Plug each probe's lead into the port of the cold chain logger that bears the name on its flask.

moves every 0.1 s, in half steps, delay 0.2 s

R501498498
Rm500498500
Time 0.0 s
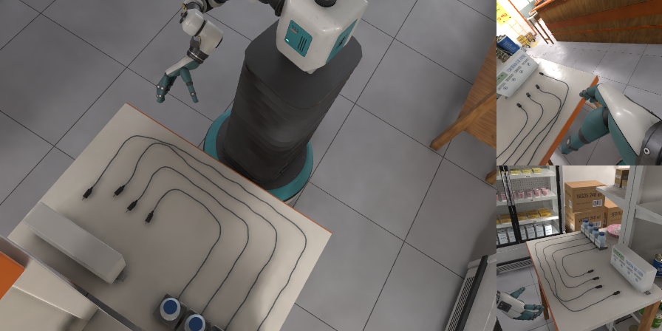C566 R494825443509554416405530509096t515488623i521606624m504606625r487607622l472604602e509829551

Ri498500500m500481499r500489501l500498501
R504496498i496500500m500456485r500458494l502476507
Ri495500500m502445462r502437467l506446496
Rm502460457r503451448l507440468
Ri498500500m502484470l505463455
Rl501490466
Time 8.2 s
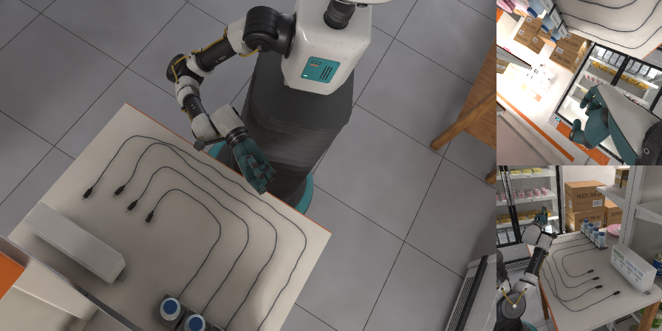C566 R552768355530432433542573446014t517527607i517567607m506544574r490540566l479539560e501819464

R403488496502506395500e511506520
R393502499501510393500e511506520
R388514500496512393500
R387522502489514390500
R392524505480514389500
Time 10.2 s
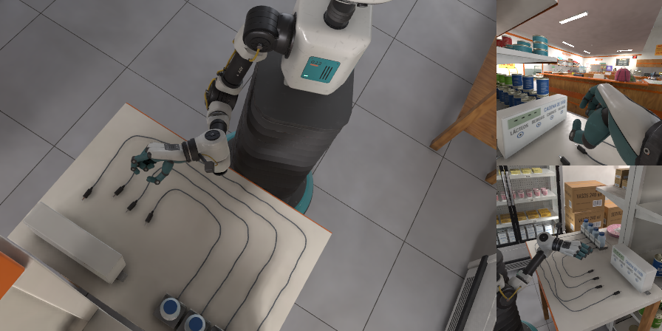C566 R474804366441560445421444525014t517527607i517567607m506544574r490540566l479539560e532833453

R517540514481526467500
R518534513485524473500
R518528510487520476500
R516522509489518480500
R514518507493514485500
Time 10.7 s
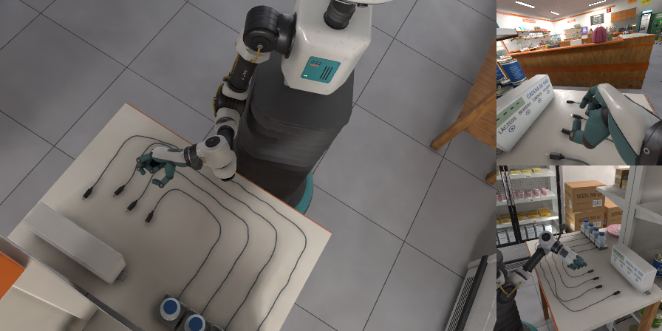C566 R478818370449566445419485556014t517527607i517567607m506544574r490540566l479539560e538833448

R511512505494512488500
R508508503496508492500
R506502502
hold
R502496501500500500500
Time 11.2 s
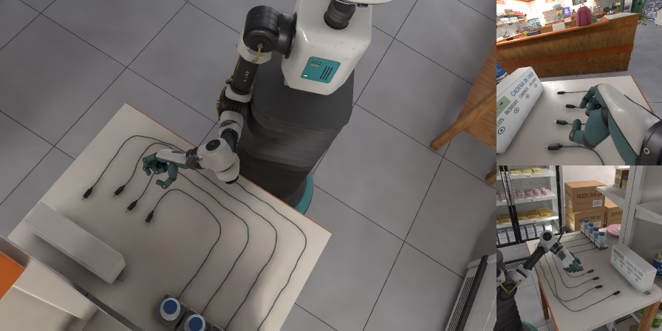C566 R481824372451569446426500567014t517527607i517567607m506544574r490540566l479539560e541833446

hold
hold
hold
R502502490
R502506477
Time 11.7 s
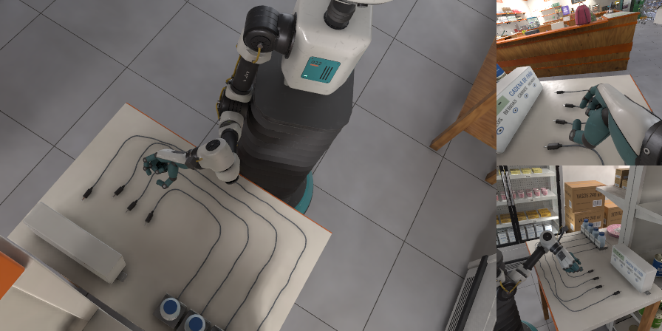C566 R481824372451569446426500567014t517527607i517567607m506544574r490540566l479539560e541833446

R501510464504496498500
R499514456508490496500
R496520446512484494500
R495526441514478490500
R497532444518476488500
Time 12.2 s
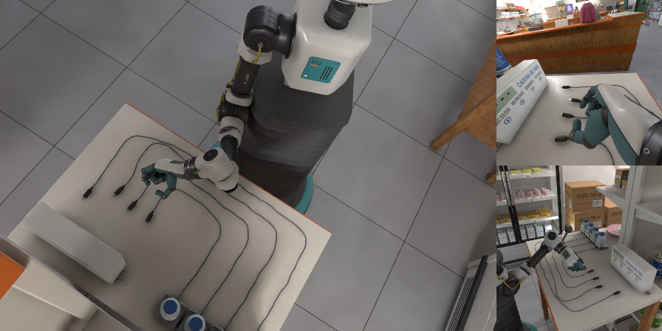C566 R481827365454571447424499565014t517527607i517567607m506544574r490540566l479539560e541832441

R497538454518476488500
R497538469517476490500
R498532482514478490500
R501522488510484492500
R500514493508490496500
